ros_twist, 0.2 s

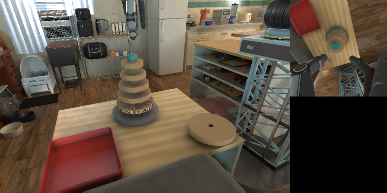R 732 -151 364, -1 1 -100, -44 -90 0, 68, tips 0 -47 176, 30 123 159, 0 44 178, -30 123 159. Base. Camera 962 481 431, -34 -82 -46, -91 40 -3

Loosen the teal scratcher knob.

twist: {linear: {x: 0.065, y: 0.028, z: -0.046}, angular: {x: 0.00, y: -0.03, z: -1.00}}
gripper: {position: 0.068}
thumb: {thumb_x: 0.000, thumb_y: 0.000, thumb_z: 0.000}
index: {index_x: 0.000, index_y: 0.000, index_z: 0.000}
middle: {middle_x: 0.000, middle_y: 0.000, middle_z: 0.000}
ring: {ring_x: 0.000, ring_y: 0.000, ring_z: 0.000}
cmd_vel: {linear: {x: 0.000, y: 0.000}, angular: {z: 0.00}}
